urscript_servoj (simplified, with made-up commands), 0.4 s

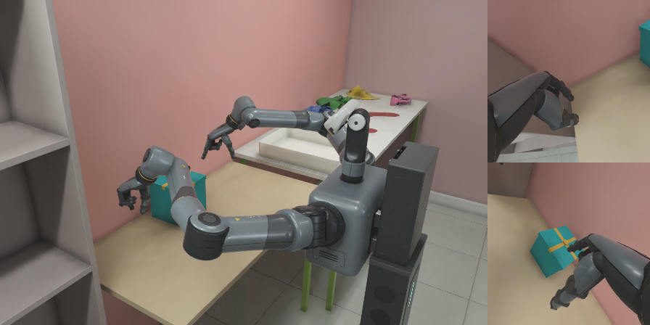R joints 84 69 -61 107 84 -69 33, 628 -129 1022, 0 -1 -100, 90 45 0, 70, tips 17 -13 122, 29 104 124, 6 43 75, -13 40 67. L joints 80 84 -68 108 71 -72 61, 641 301 992, 0 0 -100, -97 -23 0, 16, tips 17 -24 124, 26 -69 125, 6 -43 75, -13 -40 66. Torso joints 514. Base. Camera -288 1114 1698, 49 -77 -42, -84 -54 1
right: servoj([1.4650, 1.2033, -1.0656, 1.8594, 1.4604, -1.1987, 0.5752])
right: rq_move(69)
right: set_thumb([0.017, -0.013, 0.122])
right: set_index([0.029, 0.104, 0.124])
right: set_middle([0.006, 0.043, 0.075])
right: set_ring([-0.013, 0.040, 0.067])
left: servoj([1.3895, 1.4605, -1.1791, 1.8914, 1.2452, -1.2529, 1.0573])
left: rq_move(213)
left: set_thumb([0.017, -0.024, 0.124])
left: set_index([0.026, -0.069, 0.125])
left: set_middle([0.006, -0.043, 0.075])
left: set_ring([-0.013, -0.040, 0.066])
set_torso([0.514])
set_base([0.000, 0.000, 0.0000])

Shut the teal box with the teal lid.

halt
